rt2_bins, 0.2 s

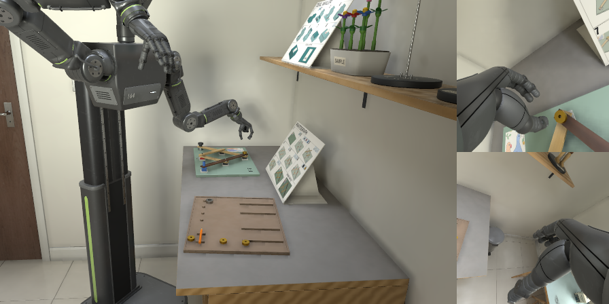R 453 -305 582, 0 0 -100, 100 0 0, 81, tips 13 -10 103, 18 89 104, 3 90 105, -11 90 102, -24 88 86. L 217 690 141, 0 0 -100, -63 -78 0, 32, tips 13 -17 105, 20 -61 105, 6 -62 105, -8 -34 56, -18 -33 50. Base. Camera 1067 -1019 657, -46 83 -30, 87 50 3

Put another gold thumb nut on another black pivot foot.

0 128 128 128 128 128 128 0 128 128 128 128 128 128 128 128 128 128 128 128 128 128 128 128 128 128 128 128 128 155 128 128 128 128 128 128 128 128 128 128 128 128 128 128 128 127 128 126
